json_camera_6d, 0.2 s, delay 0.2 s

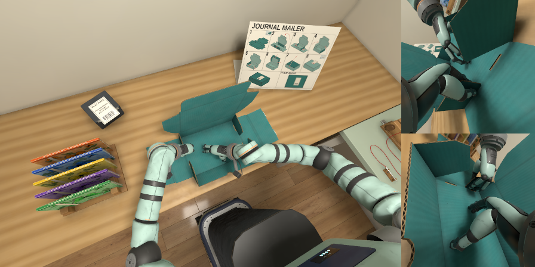R 60 97 788, -11 35 93, -90 -44 7, 81, tips 13 -6 103, 18 88 105, 2 89 106. L -69 74 779, -18 10 98, -93 31 -21, 0, tips 12 -32 104, 18 -41 105, 2 -41 104. Base. Camera 774, 9 -37 -93
{"right": {"position": [0.060, 0.097, 0.788], "rotation": [-0.433, 0.825, -0.364, -0.895, -0.441, 0.065], "gripper": 0.081, "thumb": [0.013, -0.006, 0.103], "index": [0.018, 0.088, 0.105], "middle": [0.002, 0.089, 0.106]}, "left": {"position": [-0.069, 0.074, 0.779], "rotation": [0.322, 0.946, -0.036, -0.929, 0.309, -0.206], "gripper": 0.000, "thumb": [0.012, -0.032, 0.104], "index": [0.018, -0.041, 0.105], "middle": [0.002, -0.041, 0.104]}, "base": [0.000, 0.000, 0.000]}

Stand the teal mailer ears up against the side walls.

{"right": {"position": [0.064, 0.068, 0.722], "rotation": [-0.456, 0.812, -0.364, -0.884, -0.459, 0.084], "gripper": 0.043, "thumb": [0.012, 0.014, 0.105], "index": [0.018, 0.068, 0.105], "middle": [0.003, 0.067, 0.105]}, "left": {"position": [-0.070, 0.075, 0.782], "rotation": [0.323, 0.946, -0.043, -0.929, 0.307, -0.207], "gripper": 0.000, "thumb": [0.020, -0.062, 0.088], "index": [0.015, -0.022, 0.095], "middle": [0.004, -0.036, 0.101]}, "base": [0.000, 0.000, 0.000]}
